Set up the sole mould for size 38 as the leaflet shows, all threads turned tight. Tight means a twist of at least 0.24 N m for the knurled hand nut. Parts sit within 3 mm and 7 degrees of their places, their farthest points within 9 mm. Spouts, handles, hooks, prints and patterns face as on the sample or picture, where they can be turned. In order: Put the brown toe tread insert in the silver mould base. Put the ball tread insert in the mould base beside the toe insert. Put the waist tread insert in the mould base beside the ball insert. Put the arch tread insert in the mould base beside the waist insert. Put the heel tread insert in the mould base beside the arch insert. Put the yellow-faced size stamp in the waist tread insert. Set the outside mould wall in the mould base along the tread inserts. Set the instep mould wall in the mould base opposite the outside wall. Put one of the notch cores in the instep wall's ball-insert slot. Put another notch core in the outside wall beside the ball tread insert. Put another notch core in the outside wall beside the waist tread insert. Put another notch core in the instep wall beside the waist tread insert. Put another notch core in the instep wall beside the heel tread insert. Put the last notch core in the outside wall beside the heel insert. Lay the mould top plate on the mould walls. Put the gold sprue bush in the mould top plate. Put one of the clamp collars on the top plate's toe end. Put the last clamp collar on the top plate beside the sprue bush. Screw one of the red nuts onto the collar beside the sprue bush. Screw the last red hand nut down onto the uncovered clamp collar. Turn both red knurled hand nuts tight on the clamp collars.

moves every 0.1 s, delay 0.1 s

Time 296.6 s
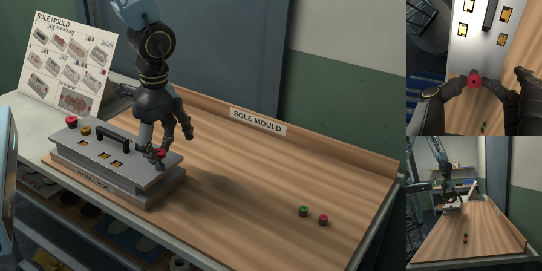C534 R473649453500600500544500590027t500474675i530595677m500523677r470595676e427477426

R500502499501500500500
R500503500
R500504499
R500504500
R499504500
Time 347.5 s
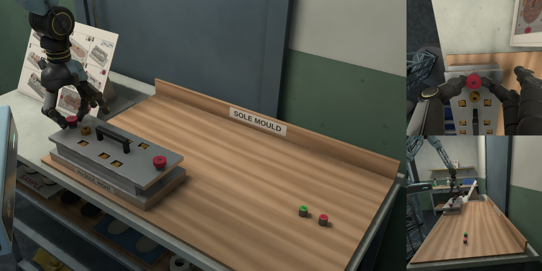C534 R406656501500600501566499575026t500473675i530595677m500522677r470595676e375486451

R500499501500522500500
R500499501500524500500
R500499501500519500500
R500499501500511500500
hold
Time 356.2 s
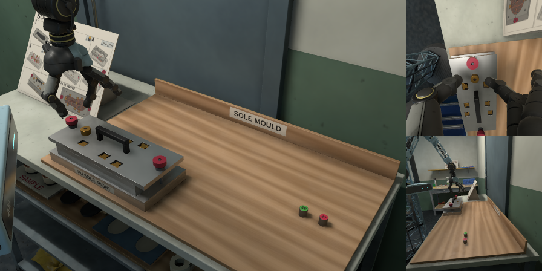C534 R412643497500600501570500571049t500462676i530620661m500534678r470619661e377478440

R519497484500537500500i500502498r500504497e491502500
R520499484500537500500e494502502
R521500485499537500500
R521501485499538500500
R521501485499538499500i500503497
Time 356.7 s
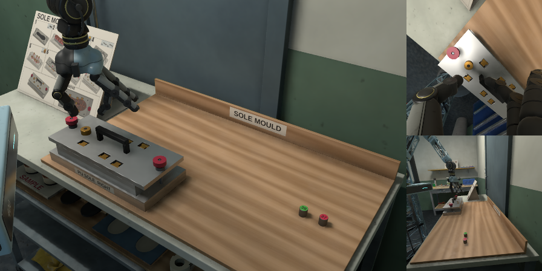C534 R423641489500600500600500504048t500463676i530620661m500534678r470625656e373479440

R521501485500538499500i500503497
R520501485500537500500i500503497e493507509
R520501485500537500500i500503497e493508511
R520501485499537500500i500503497e494509511
R520501485499538499500i500503497e496509512
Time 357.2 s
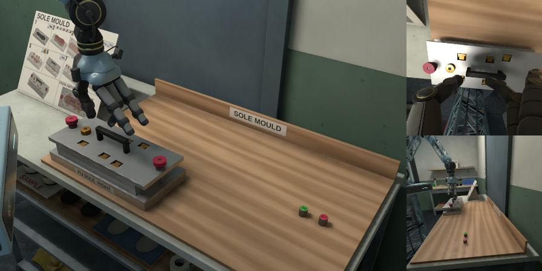C534 R434642481500600500580500440048t500463676i530618663m500534678r470625656e371482444

R521502484500538499500i500503497e496510513
R521501485500537500500i500504496e497510514
R521501485500537500500
R520501485500538500500i500506495
R520501485499538499500
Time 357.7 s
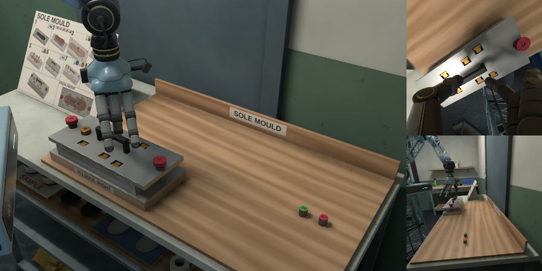C534 R445643473500600501525501403048t500463676i530615665m500534678r470625656e370487451

R520501485499537500500e498516518
R521501485500537500500i500505496e499517519
R520502485500538500500i500505496e501516519
R520501485500538500500i500505496e503516519
R520502485499537499500i500504496
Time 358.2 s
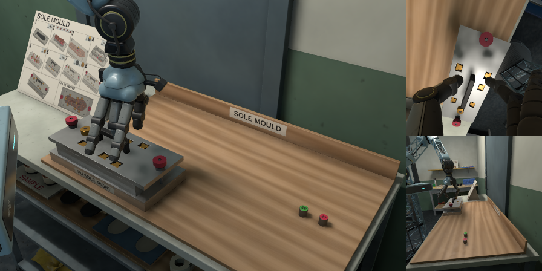C534 R455643465500600500458500409048t500463676i530621660m500534678r470625656e370494460

R521503485499537499500i500503497
R520505485500537500500
R521506485500538500500
R520509485500538500500e513524522
R520513485500537500500e515527524
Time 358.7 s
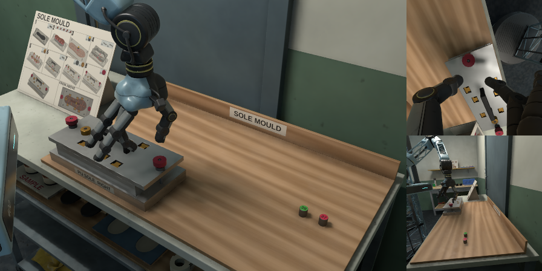C534 R466645458500600500410500456048t500463676i530624657m500534678r470625656e374504470

R519518486500534500500e519527523
R514521490500525500500e519523519
R507520494500514500500e514517514
R502513497500506500500e508509507
Re502503502
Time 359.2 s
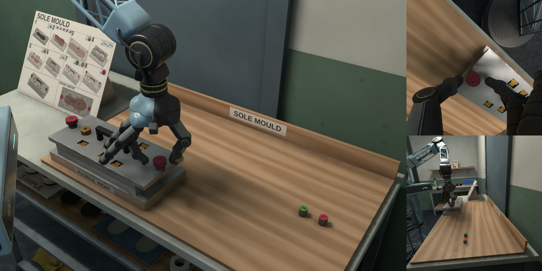C534 R472655453500600500400500499048t500463676i530625657m500534678r470625656e383516480

hold
hold
R500500500500498499500t500501500m500498500
Rt500505500m500495500
R500500500500498500500
